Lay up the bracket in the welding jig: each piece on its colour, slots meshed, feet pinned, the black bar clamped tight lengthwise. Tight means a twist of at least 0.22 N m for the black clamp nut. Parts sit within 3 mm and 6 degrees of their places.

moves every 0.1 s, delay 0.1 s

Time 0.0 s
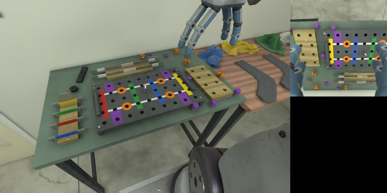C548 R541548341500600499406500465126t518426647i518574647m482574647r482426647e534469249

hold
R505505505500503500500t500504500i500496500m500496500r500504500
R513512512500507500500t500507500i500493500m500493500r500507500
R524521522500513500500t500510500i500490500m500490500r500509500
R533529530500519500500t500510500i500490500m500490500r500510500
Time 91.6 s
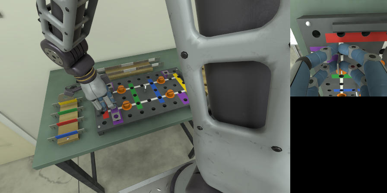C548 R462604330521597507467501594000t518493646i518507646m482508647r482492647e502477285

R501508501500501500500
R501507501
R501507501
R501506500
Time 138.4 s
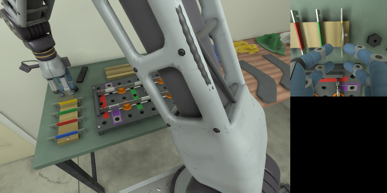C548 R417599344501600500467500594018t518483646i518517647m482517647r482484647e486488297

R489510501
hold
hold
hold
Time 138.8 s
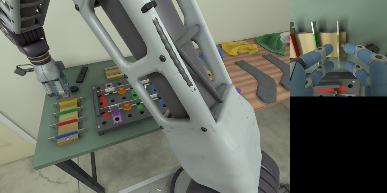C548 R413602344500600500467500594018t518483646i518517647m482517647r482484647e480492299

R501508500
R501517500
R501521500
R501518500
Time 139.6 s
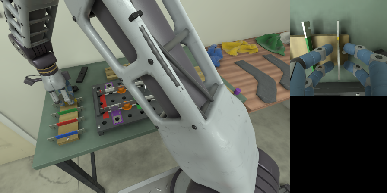C548 R413613344500600500467500594018t518483646i518517647m482517647r482484647e477495301

hold
hold
Rt500503500i500497500m500496500r500504500
Rt500504500i500495500m500495500r500505500
Rt500504500i500495500m500495500r500505500
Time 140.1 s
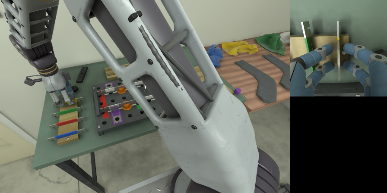C548 R413613344500600500467500594015t518485646i518516647m482515647r482485647e477496301

Rt500504500i500495500m500495500r500506500
Rt500504500i500495500m500495500r500505500
Rt500504500i500495500m500495500r500506500
Rt500504500i500495500m500495500r500505500
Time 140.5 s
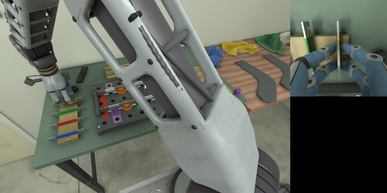C548 R413613344500600500467500594004t518490646i518510647m482509647r482491647e477496301

Rt500504501i500495500m500499500r500501500
R500496500t500501500i500497499m500497499r500504499
R500488500t500512493i500481489m500480489r500521489
R500477500t500524484i500466476m500464476r500536475
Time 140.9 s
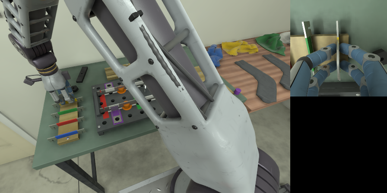C548 R413612344500600500467500594000t518492647i518508647m482508647r482493648e477495301

R500469500t500530479i500458466m500457466r500544464
R506462501499498500500i500459468
R517455504499494500500r500542466
R534460508500488500500
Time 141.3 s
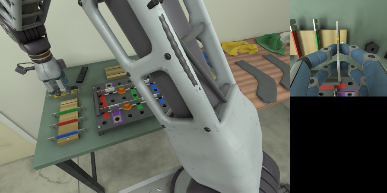C548 R415598345500600499464501593000t518494645i518506646m482507646r482495646e482491298

R550476511500482500500i500459468
R560491513500479499500
R563497514500478499500
R563499514500478499500
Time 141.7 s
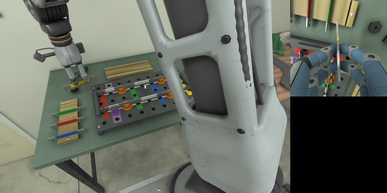C548 R437589350500600499441500581000t518494645i518506646m482507646r482495646e497482295

R563500514500478500500
R563500514501478500500
R563499514501478499500
R563499514500477499500
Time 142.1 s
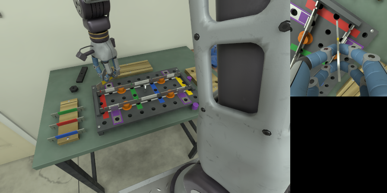C548 R464589356499600500418500558000t518494645i518506646m482507646r482495646e511476292

R563500514500477499500
R563500514500478499500
R563499514500478499500
R563500515500478499500
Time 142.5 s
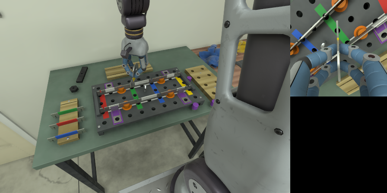C548 R491589362500600499404500528000t518494645i518506646m482507646r482495646e521474290

R563500514501478499500
R563500515501477499500
R563499515500477499500
R561503515500478499500
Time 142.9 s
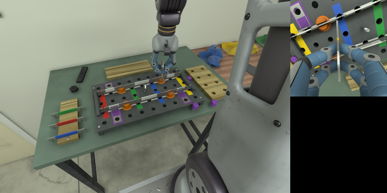C548 R518589368499600500400499495000t518494645i518506646m482507646r482495646e530473291

R558508513500480499500
R547514511500484499500
R529520507500490499500
R513519504501495499500
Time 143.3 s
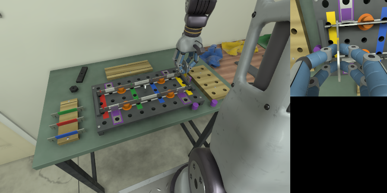C548 R540593372499600499405499470000t518494645i518506646m482507646r482495646e537474296

R504510502
hold
hold
hold
